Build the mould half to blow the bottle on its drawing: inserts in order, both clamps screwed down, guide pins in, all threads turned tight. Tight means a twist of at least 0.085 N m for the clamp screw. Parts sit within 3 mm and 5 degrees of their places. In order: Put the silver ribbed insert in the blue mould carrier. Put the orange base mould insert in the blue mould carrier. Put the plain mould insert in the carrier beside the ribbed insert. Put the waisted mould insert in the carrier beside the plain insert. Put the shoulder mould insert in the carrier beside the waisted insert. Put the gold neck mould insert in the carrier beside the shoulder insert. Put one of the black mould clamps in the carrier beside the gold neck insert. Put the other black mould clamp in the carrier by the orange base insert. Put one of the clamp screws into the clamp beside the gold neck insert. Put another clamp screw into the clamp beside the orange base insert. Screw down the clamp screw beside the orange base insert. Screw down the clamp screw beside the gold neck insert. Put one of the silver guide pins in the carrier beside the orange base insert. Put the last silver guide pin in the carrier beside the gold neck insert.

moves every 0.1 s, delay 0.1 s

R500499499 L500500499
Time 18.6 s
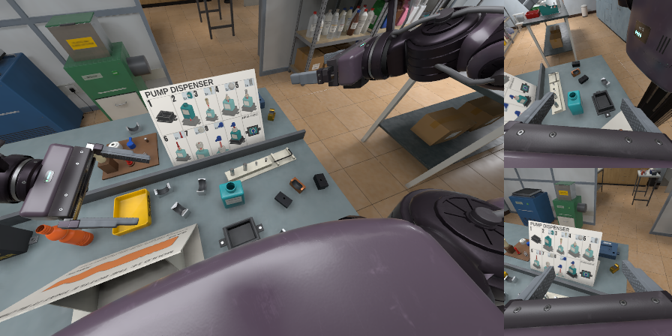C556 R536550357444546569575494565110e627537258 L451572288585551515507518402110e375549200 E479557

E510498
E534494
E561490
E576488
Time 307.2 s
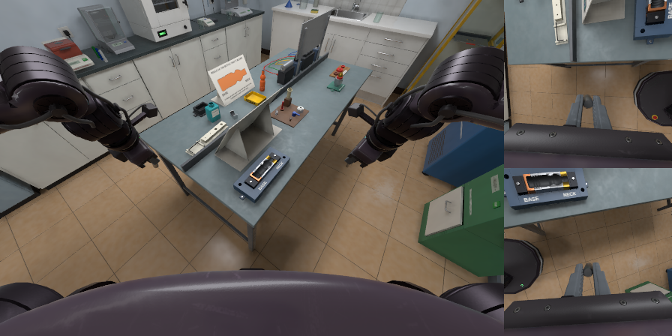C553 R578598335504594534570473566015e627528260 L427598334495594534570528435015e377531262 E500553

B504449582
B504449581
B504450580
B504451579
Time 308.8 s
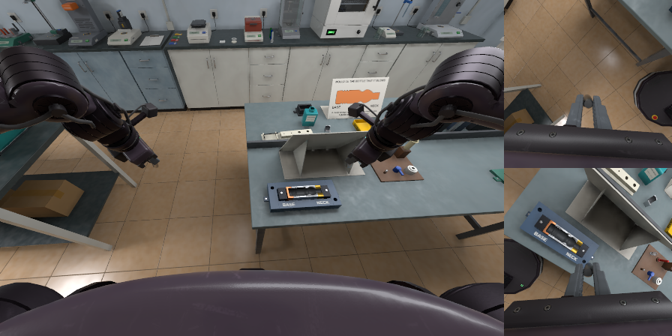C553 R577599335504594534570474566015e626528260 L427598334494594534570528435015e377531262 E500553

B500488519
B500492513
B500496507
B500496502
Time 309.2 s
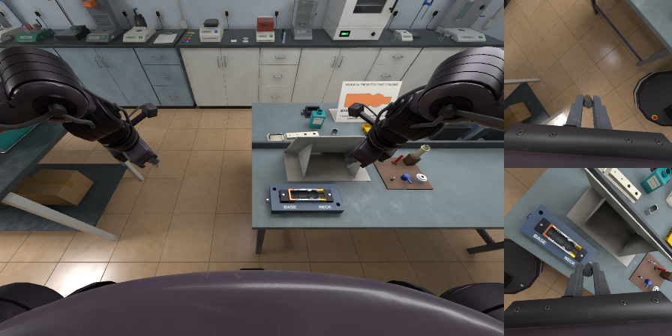C553 R577599335504594534570474566015e626528260 L427598334494594534570528435015e377531262 E500553

B502488500
B503477500
B504466500
B505457499
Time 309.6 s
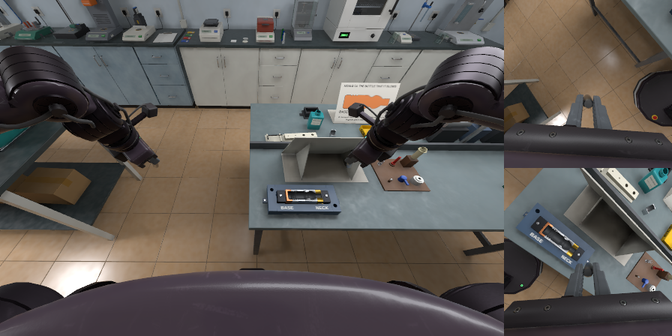C553 R579598335505594534570473566015e629528260 L428599334495594534571527435015e380531262 E500553

B506450500
B506445500
B507443500
B507445500
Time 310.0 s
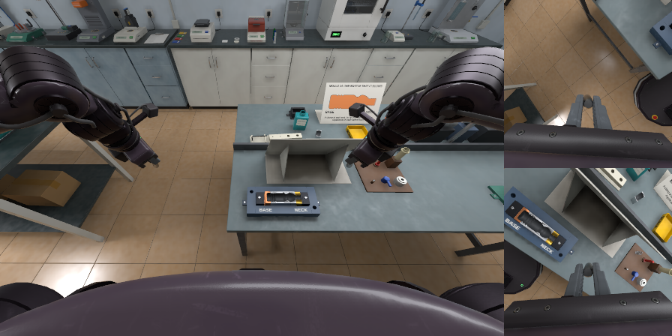C553 R577599335504594534570473566015e626528260 L427598334494594534570528435015e377531262 E500553

B506448500
B505452500
B505459500
B504469500
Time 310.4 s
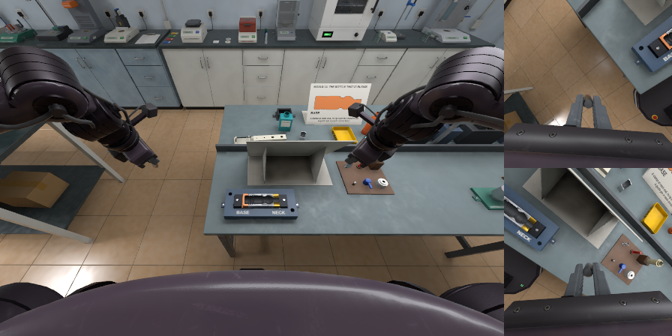C553 R577599335504594534570474566015e625528260 L427598334494594534570528435015e376531261 E500553

B503479500
B501490500
R495498498500500499500
hold
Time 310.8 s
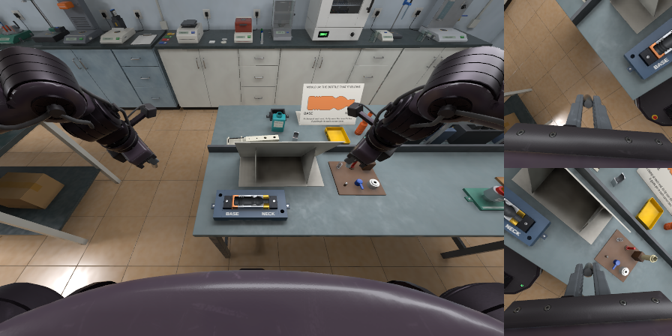C553 R576599334504594533570474566015e625527260 L426598334494594534570528435015e376531261 E500553

R499498498
hold
hold
hold
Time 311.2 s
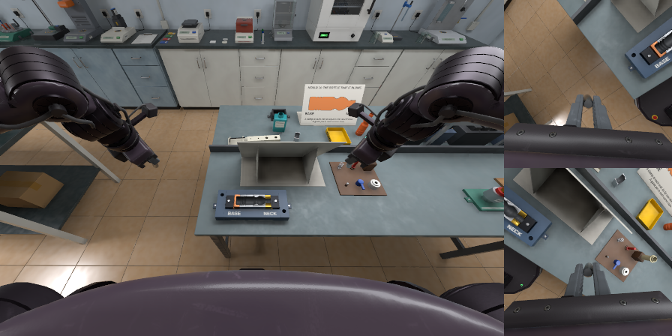C553 R577598335504594534570473566015e627528260 L427598334494594534570528435015e377531262 E500553

hold
hold
R495502497 L502503499500500499500
R491507496499500501500 L508508500
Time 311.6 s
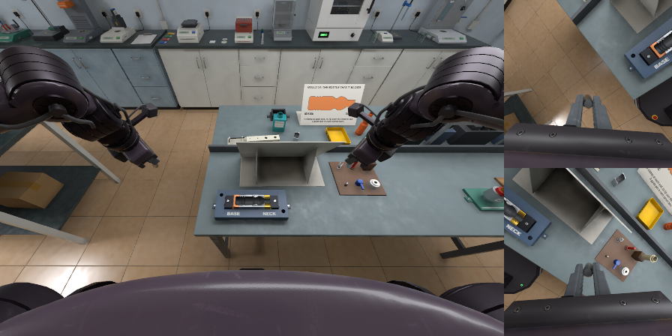C553 R577599334504594533570473566015e627528260 L428599334495594534570527435015e377531262 E500553

R485515495499499503500 L515515501499501497500
R478523493498499505500 L522523503498501495500
R471531490498499506500 L529531504498501494500
R466536488497499506500e494510522 L533537504498501494500
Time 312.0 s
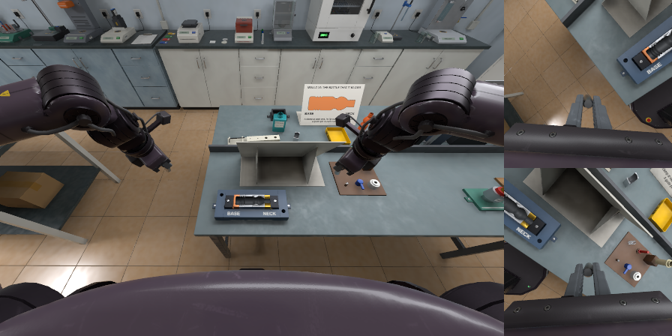C553 R567609332498595531571480568015e625528265 L437609336501595531571521433015e380531269 E500553

R465539488497499506500e493516525 L533540504497501493500
R466540488498499506500e491516525 L533541504497501493500
R466541489498499507500 L532542504498501493500
R467542488497499507500 L532543504498501493500e519514529
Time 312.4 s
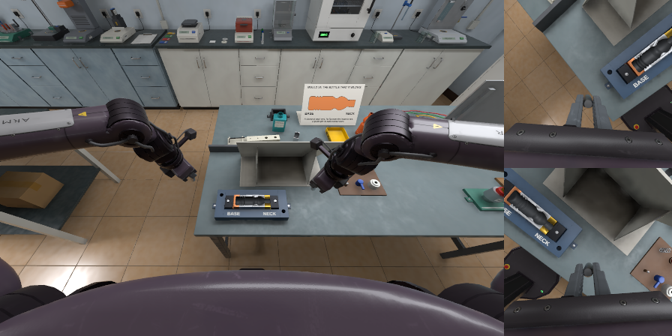C553 R551628327489596526571490570015e621535276 L452628338511596526572511431015e386535281 E500553

R469543489498499506500 L530543503498501494500
R470543490498499505500e485527525 L528541503499501494500
R475537491498499505500e489528518 L524536503499501495500
R480529492499499504500 L519529502499501496500
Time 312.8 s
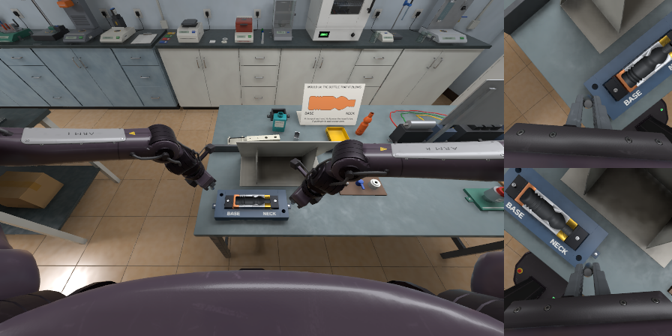C553 R538646322481596522571498571015e615545286 L464647340519595523571503430015e394543291 E500553

R488518495500499503500 L513517501
R494509497 L507509499500500498500
R498503498 L503503499
L500500499
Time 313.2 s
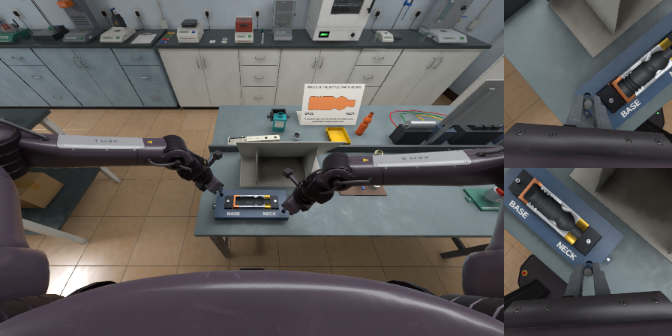C553 R535652321478595521570500571015e613548289 L468653340522595522571500430015e397547294 E500553

R500499499
hold
hold
hold
L499499499
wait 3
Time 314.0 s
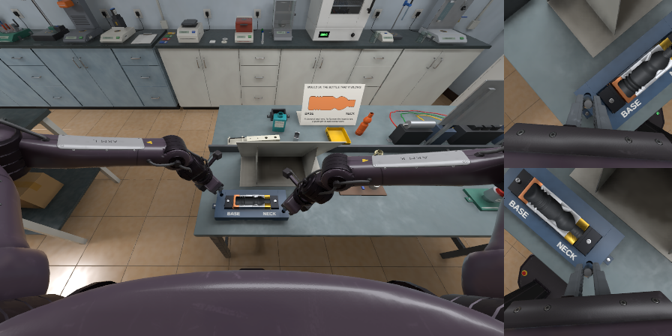C553 R535652321478595521570500571015e613548289 L468653341522595522571500430015e397547294 E500553

R500502499 L500502499
R500506500 L501506499
R500510500 L502510499500500501500
R500512499 L502511499
R501510499 L501509498
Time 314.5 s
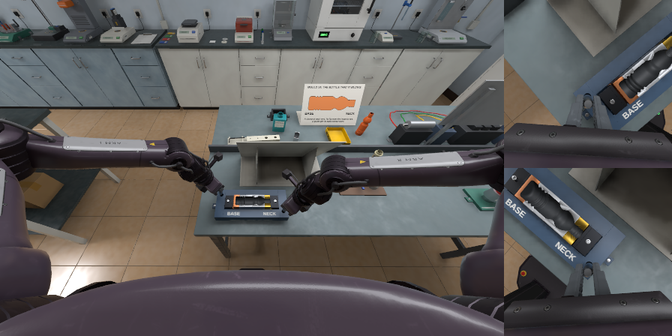C553 R535656322478595521570500571015e612551290 L469656341521595522571500430015e399549296 E500553

R501507499 L500506498
R499503499 L500504499
R500502498500500500500 L500502499
hold
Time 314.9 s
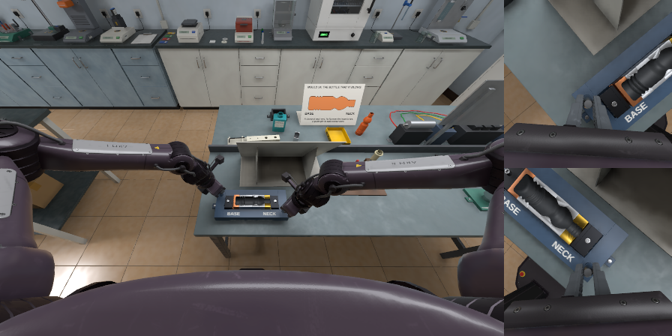C553 R535659322478595521570500571015e612552290 L469659341521595522571501430015e399550296 E500553

hold
R500499499
hold
R500500499 L500500498
R500503499 L500503498
R500506499 L500507499
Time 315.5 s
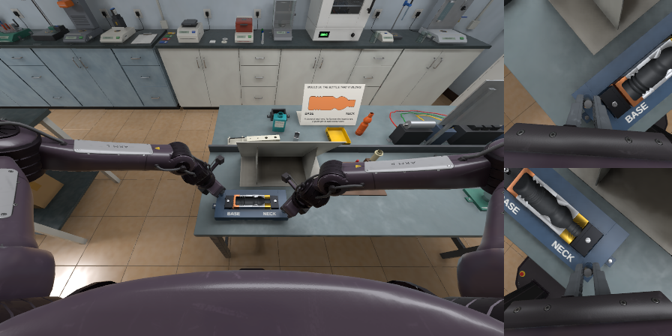C553 R535660322478595521570500571015e611553290 L469660340521595522571501430015e399551296 E500553

R500509499 L500510499
R500510499 L500510499
R500508499 L500507499e501510500
R500504499 L500504499e498510498
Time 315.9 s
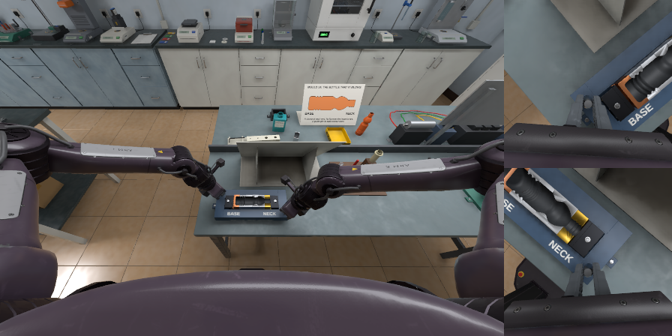C553 R535664321478595521570500571015e610555291 L468664340521595522571501430015e400554296 E500553

hold
hold
hold
R500501499499500500531 L501501499499500500531
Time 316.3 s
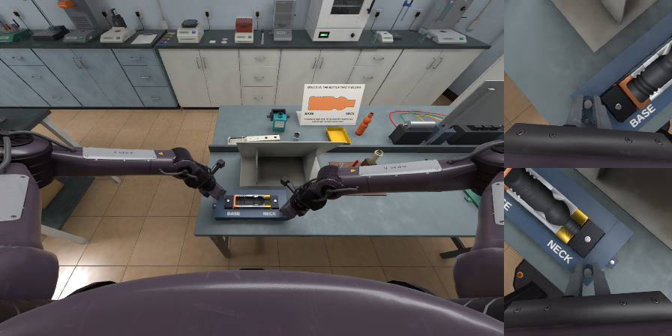C553 R535665322478595522570500571015e610555291 L468665341521595523571501430015e399555296 E500553

hold
hold
hold
hold
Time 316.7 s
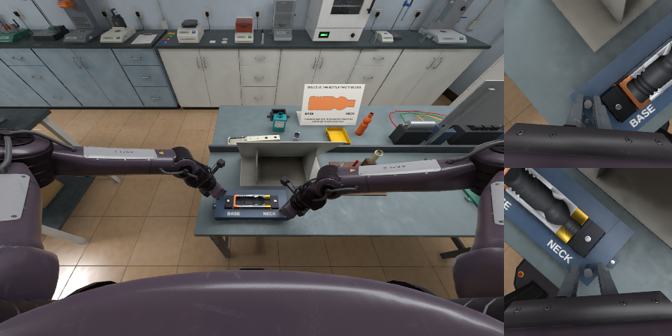C553 R535665322478595521570501571043e610555292 L469665341521595522571500430019e400555296 E500553

hold
hold
hold
Re503504498
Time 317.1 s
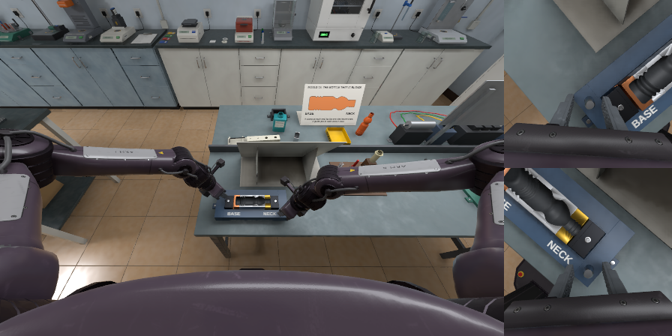C553 R535665321478595521570501571046e611555291 L468665341521595522571501430045e400555296 E500553

Re505511494
Re506515492
Re505515492
Re505514492
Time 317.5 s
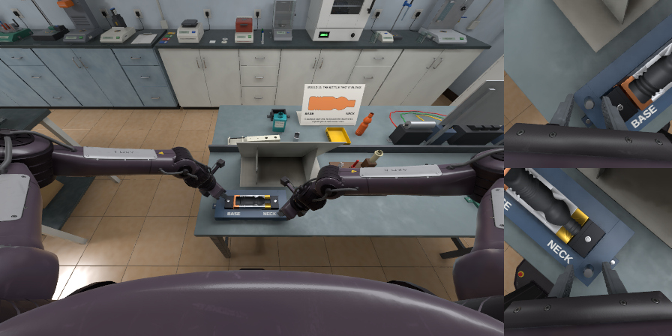C553 R535665321478595521570501571046e613561288 L468665341521595522571501430045e400555296 E500553

R501499499e504513492
R501497499 L502498497
R501493499 L502494497
R501486498 L500487497
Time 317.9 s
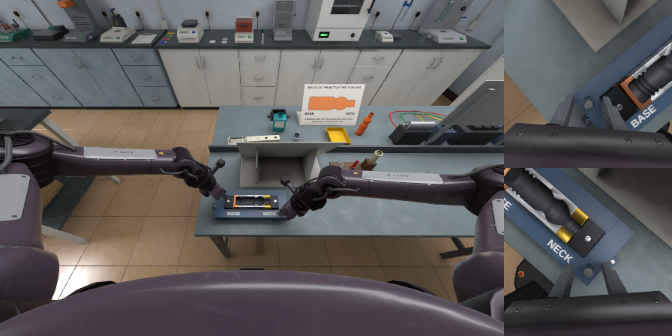C553 R535664321478595521570501571046e614564285 L469665341521595522571500430046e399555296 E500553

R502480496 L497480496
R504472492 L494471492
R507464488 L492464488
R511458483 L490458483
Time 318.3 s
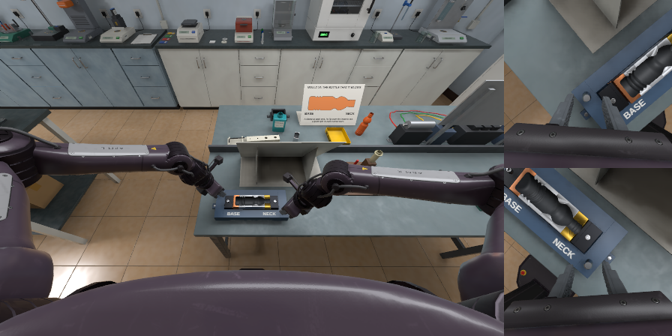C553 R536654319478595521570501571046e619558281 L467654338522595522571500430046e394549291 E500553

R514455479 L488454479
R515454477 L486453477
R515456478 L486456477e481484473
R513463481 L488463481e487486478
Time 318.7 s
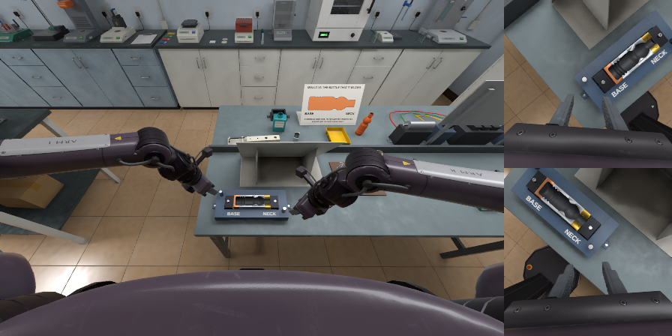C553 R543634311478595521570501571046e627551269 L461634329522595522571500430046e384541279 E500553

R510472485 L490473485
R505483491 L493483490
R503491495e502517494 L497491495e498499496
R502496498e501520496 L499496498e500498499
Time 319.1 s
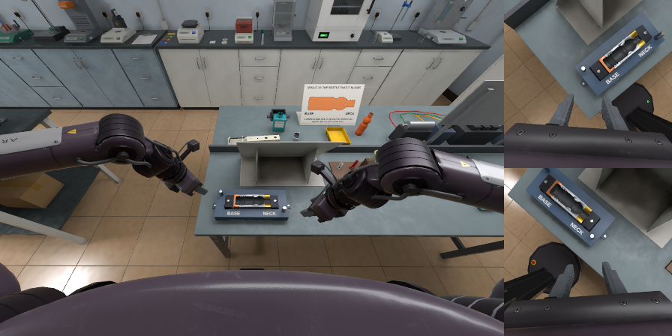C553 R546623306478595521570500571046e629551263 L458623324522595522571500430046e380539274 E500553

hold
hold
hold
hold
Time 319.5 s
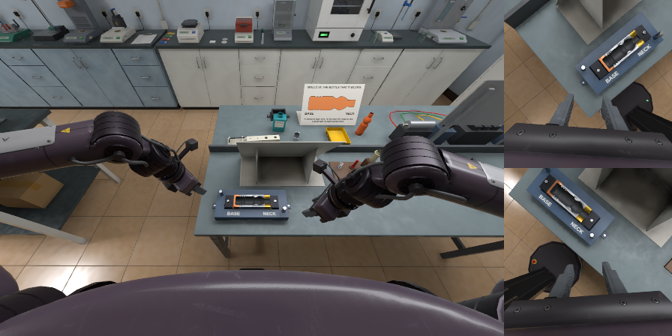C553 R547622305478595521570501571046e629553262 L458623324521595522571500430046e380538273 E500553

hold
hold
R499500499
hold
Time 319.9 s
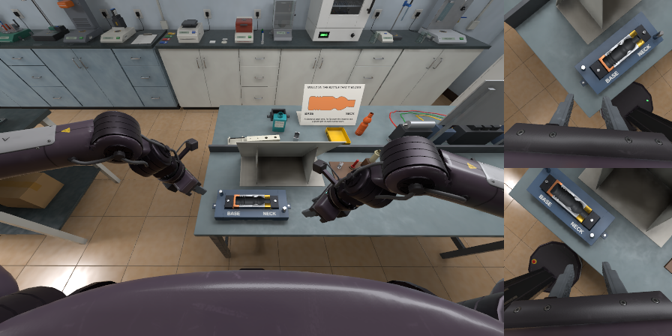C553 R546622305478595521570501571046e629553262 L458623324521595522571500430046e380538273 E500553

hold
hold
hold
hold
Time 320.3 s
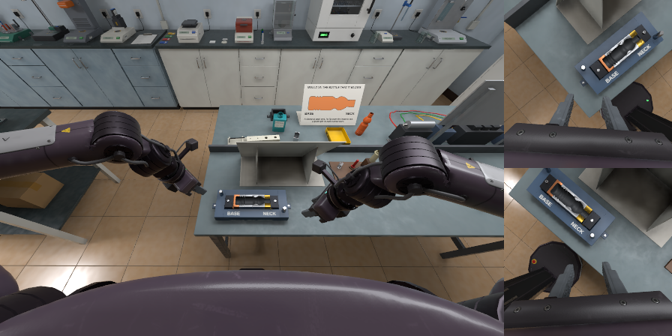C553 R546622305478595521570501571046e629553263 L458623324521595522571500430046e380538273 E500553

hold
hold
hold
hold
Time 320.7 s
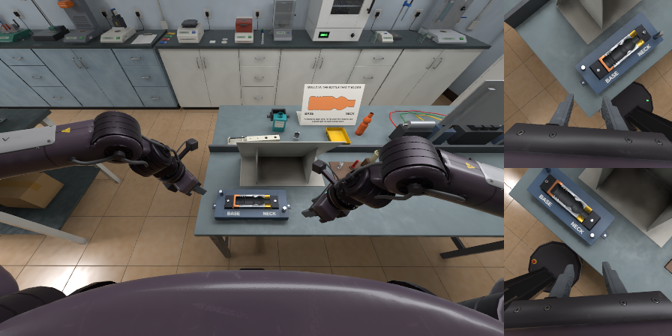C553 R546622305478595521570501571046e629553263 L458623324521595522571500430046e380538273 E500553

done
